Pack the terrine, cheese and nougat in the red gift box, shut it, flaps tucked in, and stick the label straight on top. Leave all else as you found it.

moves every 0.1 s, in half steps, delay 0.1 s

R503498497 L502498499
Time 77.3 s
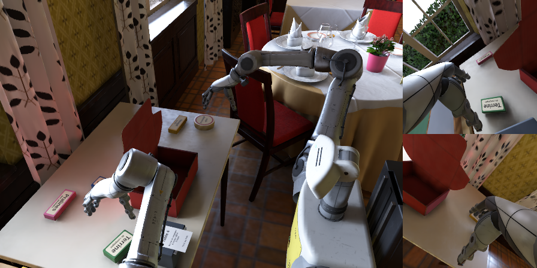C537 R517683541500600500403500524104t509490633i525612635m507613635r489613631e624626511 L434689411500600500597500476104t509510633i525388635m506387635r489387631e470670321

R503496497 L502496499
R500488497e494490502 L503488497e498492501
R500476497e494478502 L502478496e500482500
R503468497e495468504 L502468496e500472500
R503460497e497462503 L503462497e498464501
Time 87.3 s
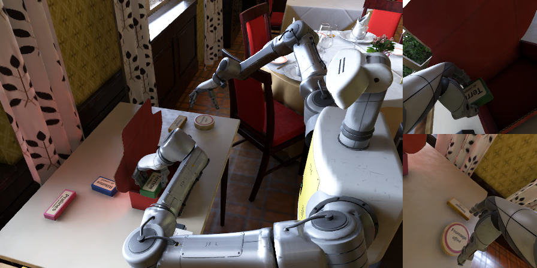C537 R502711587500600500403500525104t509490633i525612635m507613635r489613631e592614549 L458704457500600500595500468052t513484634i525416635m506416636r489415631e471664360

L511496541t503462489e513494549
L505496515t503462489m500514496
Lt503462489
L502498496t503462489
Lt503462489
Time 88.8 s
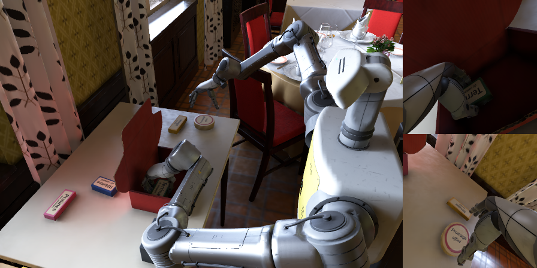C537 R502711587500600500403500525104t509490633i525612635m507613635r489613631e592614549 L460727467500600500596500472052t513484634i525416635m507416635r489415631e479675370

L500514497t503462489e505508503
L502502499t503462489e503502503
Lt503462489e501500504
L503496497t503462489
Lt503462489
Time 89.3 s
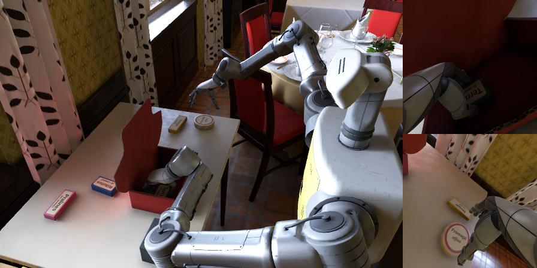C537 R502711587500600500403500525104t509490633i525612635m507613635r489613631e592614549 L460732467500600500596500472052t513484634i525416635m507416635r489415631e480678370

Rt500496499i500506498m500502499 Lt503462489
Rt498487494i500515492m500511494r500506497 Lt503462489
Rt498478488i500524484m500517489r500512493 Lt503462489
Rt498477485i500523482m500524482r500521486 Lt503462489
Rt498484488i500516483m500515486r500520484 Lt503462489
Rt499491492m500510490r500518484 Lt503462489
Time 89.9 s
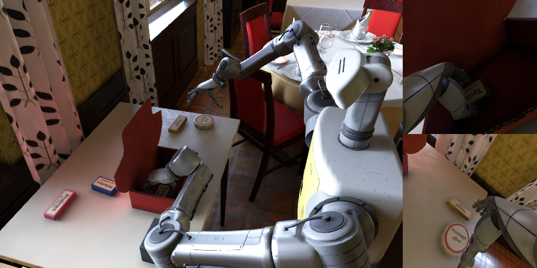C537 R502711587500600500403500525104t506469622i525634622m507630624r489625624e592614549 L460732467500600500596500472052t513484634i525416635m507416635r489415631e480678370

Rm500506494 Lt503462489
Lt503462489
R502502496500502500500t500501500i500498502m500499502r500497503 Lt502471494i499515498m500511498r500504500
R500534497500514500500t500505503i500495505m500494506r500492507 Lt500490499i500505499m500504499r500501500
R499566498500526500500t501508506i500491508m500490509r500489510 Lt500501500i500499500m500499500r500499500
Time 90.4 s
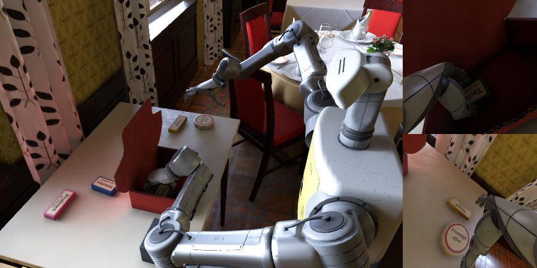C537 R502711587500600500403500525104t506461615i525642612m507642613r489643609e592614549 L460732467500600500596500472052t513484634i525416635m507416635r489415631e480678370

R499582498502532499500t501508509i500490510m500489510r500489509
R497582497503532500500t501511508i500489509m500489509r500489509 Li500499500m500499500r500499500
R499562496501520502500t501512506i500489509m500489509r500489508 Lt500499500i500499500m500499500r500499500
R502540496t501511504i500489507m500489507r500489508 L503494497t500502500i500497500m500497500r500497500
R503518497i500489507m500489507r500489507 L503474497t499506500i500494500m500494500r500494500
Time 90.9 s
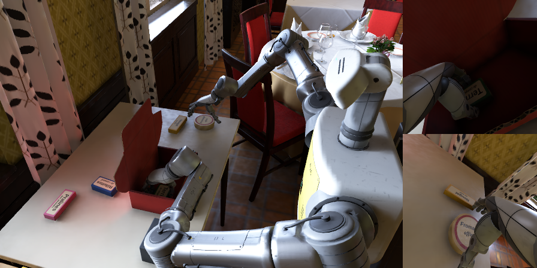C537 R501731587500600499412500548104t507475626i525627626m507626628r489625624e585623550 L460732467500600500596500472057t512487634i525414635m507414636r489413631e480678370

Ri500489507m500489505r500489505 L500448497t499508500i500491500m500491500r500491500
Rt500503501i500489505m500489503r500489503 L499422496t499506500r500492500e484462503
Rt501506504i500488503m500489501r500489501 L498404491501500502500t500502500i500497500m500497500r500496500e479452500
Rt501507504i500490501m500496500r500490500 L497400479507504508500r500500499e475454480
Rt501509503m500502500r500496500 L494404466510510515500t500499500r500501500
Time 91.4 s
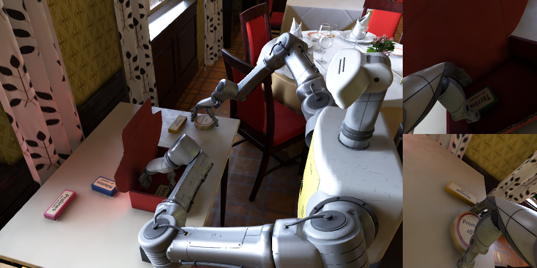C537 R501733587500600500412500548104t508484631i525609635m507609635r489608632e585625550 L460716466499600501596501472073t511494634i525405636m507404636r489404631e476670369

Rt501505502i500496500r500497500 L489408451513514521500
Rt500510502i500495501m500496500 L486414438515514524500
Rt500525504i499485502m500489500r500496500 L484420432517514522500e479474412
Rt501542503i499477501m500485500r500493501 L481426429516514521500e483472404
Rt501545502i498474501m500486500r500492501 L475428429516512521500e490476403
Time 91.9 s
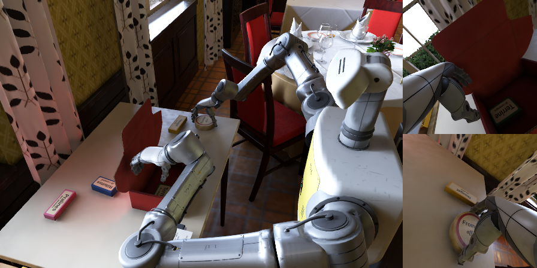C537 R501733587500600500412500548098t509491633i525604635m507607635r489603631e585625550 L456692454481597515590523463072t511493634i525405636m507405636r489404631e469662350

Rt501545502i498472500m500484500 L467434431517512522500e498482403
Rt500544502m500483500 L446450438515514524500
Rt500544502i498471500 L427468447515514524500
Rt500544501r501492500 L410494464517514522500
Rt500544501 L405516479517514522500e522536446
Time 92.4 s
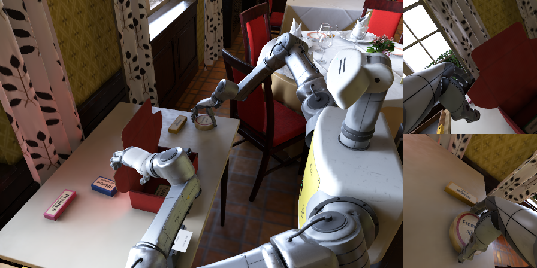C537 R501733587499600500412499548096t509493634i526603636m507607635r488603632e585626550 L442676438464587532577548457072t511493634i525405636m507405636r489405631e469658323

Rt500544501 L403528489518514524500e524550463
Rt500544501 L406532492518514524500e526562481
Rt499543501 L421530491516510518500
Rt499543501 L444524493512508514500
Rt499543501 L472514495
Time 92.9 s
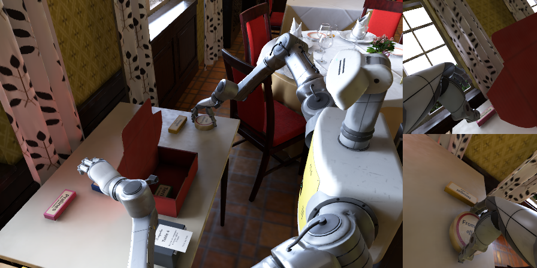C537 R501733587499600500412499548096t509493634i526603636m507607635r489603631e585626550 L417681435453574548561567457072t511493634i525405636m507405636r489405631e475670314

Rt499543501r501491501 L493506495503502503500
Rt499543501 L500500497
Rt499543501
Rt499543501r501492500
Rt499543501
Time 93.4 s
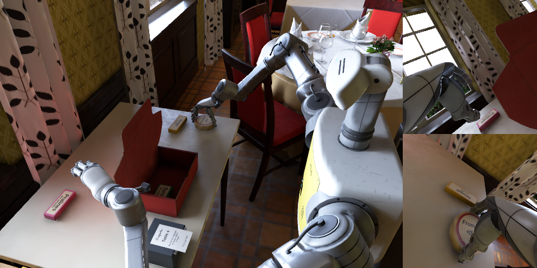C537 R501733587499600500412499548095t509493634i526603636m507606635r489603632e585626550 L413683435451571552557570458072t511493634i525405636m507405636r489405631e477674314

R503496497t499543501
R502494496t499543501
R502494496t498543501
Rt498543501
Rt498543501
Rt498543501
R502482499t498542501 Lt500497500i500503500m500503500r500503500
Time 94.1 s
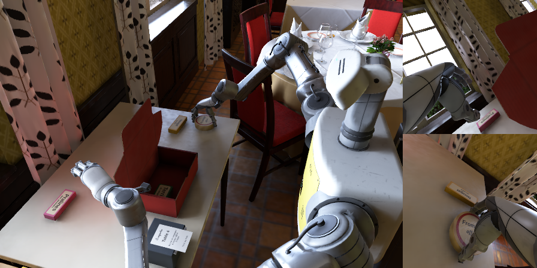C537 R501733587500600500412500548095t509493634i526603636m507606635r489603631e585625550 L413684435451571552557570458072t511493634i525405636m507405636r489405631e477674314

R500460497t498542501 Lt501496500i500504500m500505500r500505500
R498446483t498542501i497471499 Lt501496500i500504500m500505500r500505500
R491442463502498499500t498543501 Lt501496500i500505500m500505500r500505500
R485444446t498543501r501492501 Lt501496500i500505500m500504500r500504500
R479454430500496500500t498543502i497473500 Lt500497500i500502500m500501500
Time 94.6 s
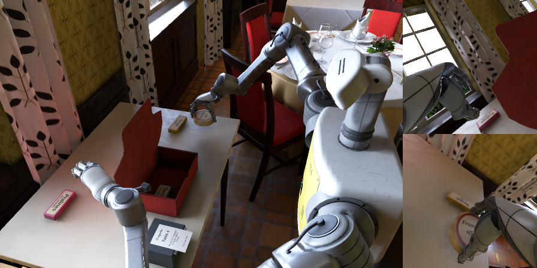C537 R499722581499600501412499547095t509492633i526602636m507606636r489602631e585615549 L413684435451570552557570458061t512488634i525411636m507411636r489411631e477674314

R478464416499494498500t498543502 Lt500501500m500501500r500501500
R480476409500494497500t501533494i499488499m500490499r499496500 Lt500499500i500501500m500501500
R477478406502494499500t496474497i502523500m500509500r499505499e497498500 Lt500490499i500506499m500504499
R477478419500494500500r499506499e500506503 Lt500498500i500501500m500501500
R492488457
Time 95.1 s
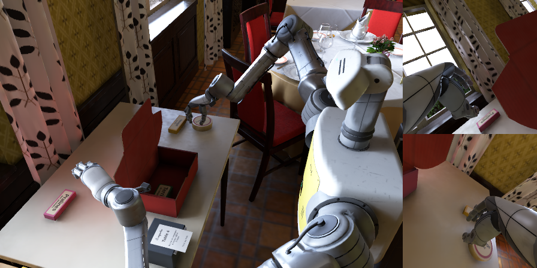C537 R493714559500600501410499543054t514522635i524589637m507594635r489598632e586608547 L413684435451571552557570458050t513482634i525416635m507415635r489413631e477674314

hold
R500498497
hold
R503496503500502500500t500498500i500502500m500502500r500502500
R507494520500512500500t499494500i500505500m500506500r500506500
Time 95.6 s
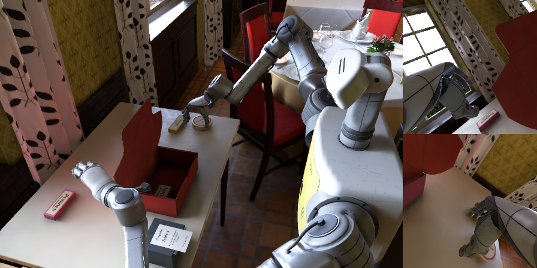C537 R492713556500600500409500542082t511502634i525600636m507600635r489601631e586609547 L413684435451571552557570458055t513485634i525413636m507414636r489413631e477674314

R510492542500526500500t499491500i500508500m500509500r500509500e503510503
R512490563500538500500t498490499i500509499m500510500r500509500e507518505
R516490579500546500500t499490497i500510497m500511498r500510498e504518505
R516488586503550500500t499490495i500510495m500511496r500511496e498518504
R515488582503548500500t499489494i500511494m500511494r500510495
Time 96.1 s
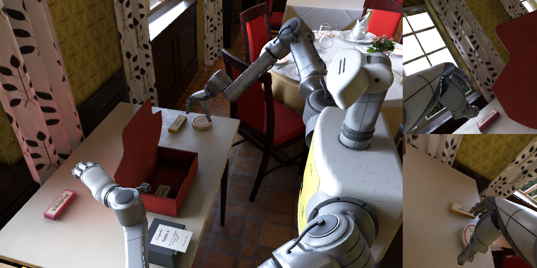C537 R495712572500600499427500569104t509489632i525613634m507614634r489614630e588611548 L413684435451571552557570458055t513485634i525413636m507414636r489413631e477674314

R515488566502540499500t499488495i500512493m500511493r500509494
R509490547502530499500t498488495i500512492m500511492r500508494
R505492524t499489494i500511492m500510492r500508494
R502496506503504500500t499494496r500509493
hold
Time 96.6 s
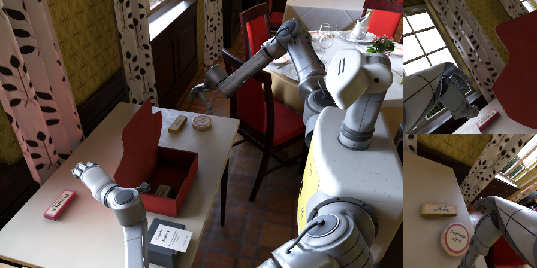C537 R497710586500600500448501586104t507475626i525631623m507631623r489628621e586613548 L413684435451571552557570458055t513485634i525413636m507414636r489413631e477674314

hold
R502534499t500501501i500497502m500499502r500498502
R502572499t501508504i500493505m500495505r500494506
R500588500t501511505i500490507m500491507r500490508
R500584500t501511505i500489508m500489508r500489508
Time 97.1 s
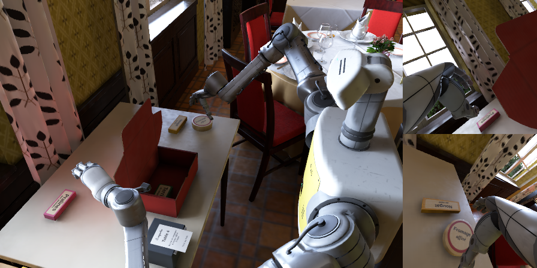C537 R497721586501600500448500586104t507473625i525628624m507630625r489629621e583616549 L413684435451571552557570458055t513485634i525413636m507414636r489413631e477674314

R503562497t501506502i500489507m500489507r500489507
R503536497t500503501i500489507m500489507r500489506e476520500
R503514497t500501500i500489505m500489505r500489504
Rt500503502i500489503m500489503r500489502
Rt501506503i500489501m500489500r500489500
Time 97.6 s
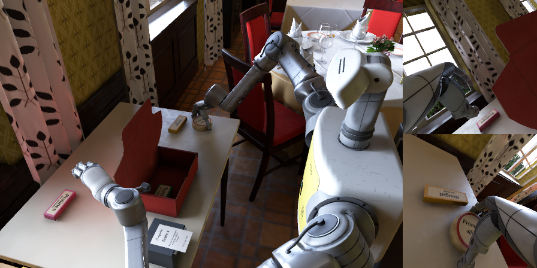C537 R497733586500600500448500586104t508483629i525611635m507612635r489611631e576624549 L413683435451570552557570458055t513485634i525413636m507414636r489413631e477674314

Rt501508504i500495500m500490500r500495500
Rt501509503i500503500m500503500r500496500
Rt500501500i500499500m499500500r500496500
R502498499t500516503i499489501m500494500r500495500
Rt500531503i499479501m500487500
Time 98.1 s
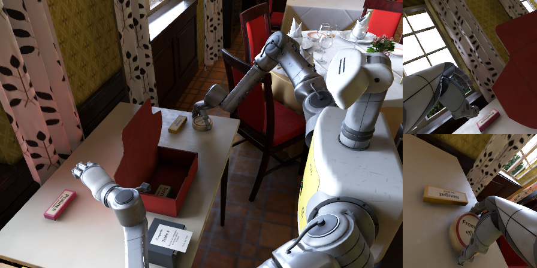C537 R497733586500600500449500586100t509490633i525604636m506607635r489602631e576624549 L413684435451570552557570458055t513485634i525413636m507414636r489413631e477674314

Rt501545501i499476500m500486499r500493501
Rt501544501
R502484499t501547502i498473499m500483499
R502462499t501546502
R497444481500496500500t501546502
R491434453500490500500t501546501
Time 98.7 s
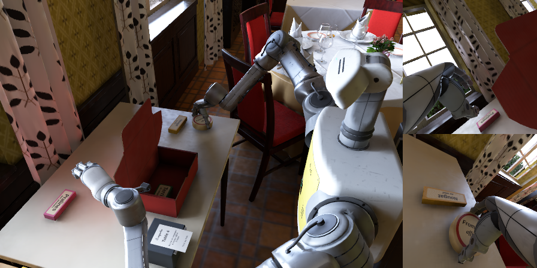C537 R497730586500600500449500586095t509492633i525602636m507605635r489601632e578622549 L413684435451571552557570458055t513485634i525413636m507414636r489413631e477674314

R487438430500486500500t501546501
R482452415500482500500t501546501
R478466408500478500500t501546501
R477472406499478498500t501546501e489486496
R477474403497478500500t501546501e483486496
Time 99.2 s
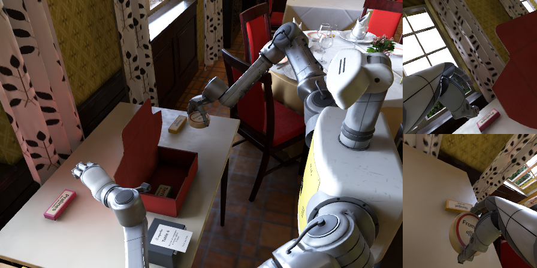C537 R493717568500600501437499578095t509492633i525602636m507605635r488601632e584616549 L413684435451570552557570458055t513485634i525413636m507414636r489413631e477674314

R479472402498478501500t501546501
R480472404500480500500t501546501r501494500
R478472405499480498500t501546501
R478474405499478498500t501546501
R477474406500478500500t501546501e462492493
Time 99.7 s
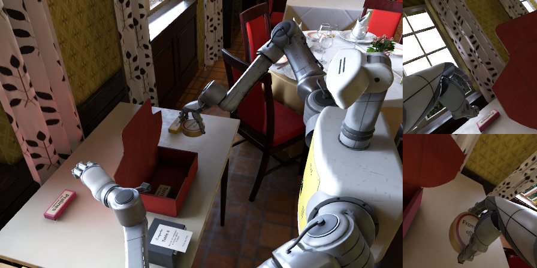C537 R487710542500600500423500564095t509492633i525602636m507605635r489601631e581613548 L413684435451571552557570458055t513485634i525413636m507414636r489413631e477674314

R476476405500478500500t501546501e455490491
R474478406499480498500t501546501e448494489
R470484407499480498500t501546501e443498489
R465488408498478501500t501546501e437498486
R463492408498478501500t500546501
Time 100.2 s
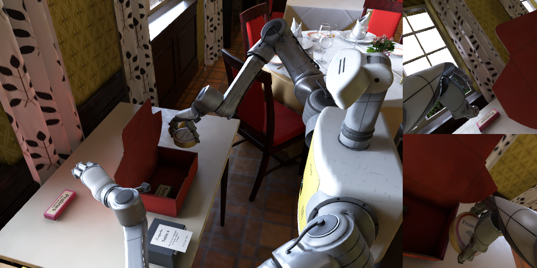C537 R479705517500600501412500547095t509492633i526602636m507605635r489601631e569611546 L413684435451571552557570458055t513485634i525413636m507414636r489413631e477674314

R458494409500478500500t500546501
R460496421500482500500t500546501
R468496435500486500500t500545501
R482498458498490501500t500545501e462500483
R494496481t500545501
